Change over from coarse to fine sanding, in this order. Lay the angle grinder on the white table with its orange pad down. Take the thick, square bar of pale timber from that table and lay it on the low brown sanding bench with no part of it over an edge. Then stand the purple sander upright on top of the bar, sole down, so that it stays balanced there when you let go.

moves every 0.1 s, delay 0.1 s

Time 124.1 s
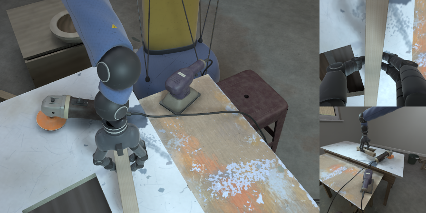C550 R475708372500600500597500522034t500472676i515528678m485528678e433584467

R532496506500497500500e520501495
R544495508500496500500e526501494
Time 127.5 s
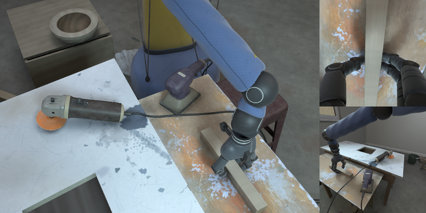C550 R558740387500600500589500545044t500467676i515533678m485533678e495609466

R500482501t500477500i500522500m500522500
R499469501t500478500i500521500m500521500
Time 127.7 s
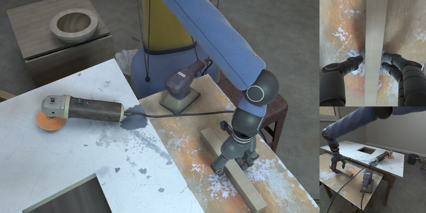C550 R558737387500600500589500545067t500454677i515544678m485544678e494607466

R499458503500501500500
R497455509500504500500e483471496
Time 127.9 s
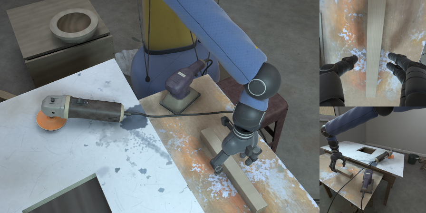C550 R558729387500600500589500545091t500442677i515556678m485556678e490601465

R494459516500507500500i500503500e476471496
R489465525500512500500
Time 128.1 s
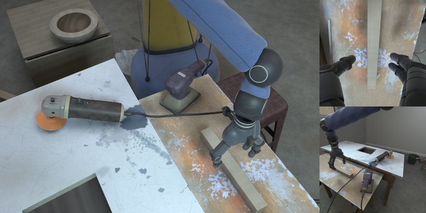C550 R556720390500600499592500540095t500440677i515558678m485558678e484594464

R485470532501516500500m500501500
R482472538501518500500
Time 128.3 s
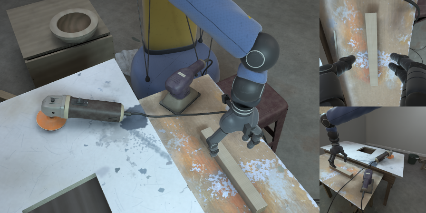C550 R553714397500600499596500529095t500440677i515558678m485558678e474589463

R482471540501519500500
R482470541501520500500e459486503
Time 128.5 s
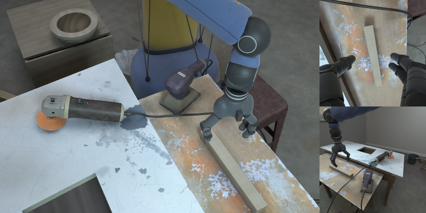C550 R549709405501600499599500516095t500440677i515558678m485558678e463586463

R482471541502520501500e468476504
R483471542502519501500e469476505
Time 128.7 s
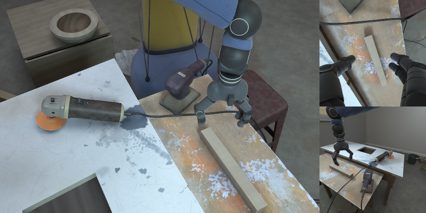C550 R545703414500600499600500501096t500440677i515558678m485558678e454581464

R483471542501519500500e471474506
R480481545501520500500e469478508
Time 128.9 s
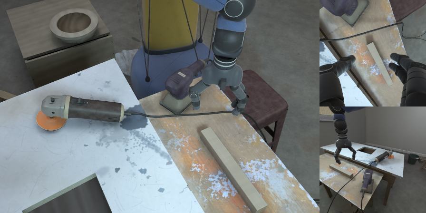C550 R541697423500600499599500487096t500440677i515558678m485558678e447575465

R479485545501520500500e469486508
R478495548502520500500e468500507
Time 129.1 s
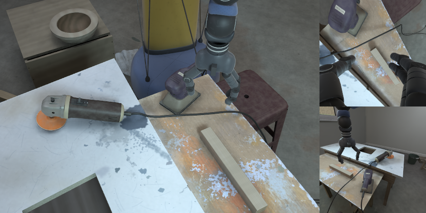C550 R536694432500600498596499473096t500440677i515558678m485558678e440571467

R478504550502519500500e466509507
R477511552502519500500e468513507
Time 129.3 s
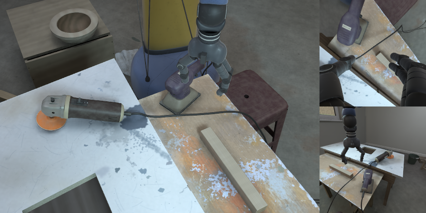C550 R531695442501600499591499459096t500440677i515558678m485558678e433572469

R478513551501518501500
R480512547501517501500
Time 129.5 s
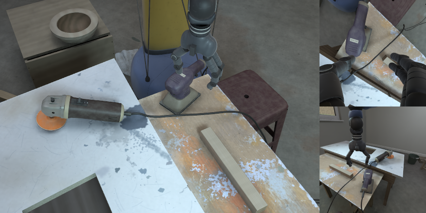C550 R526698453500600499585499447096t500440677i515558678m485558678e426574470

R482513541501514500500
R487516530501510500500
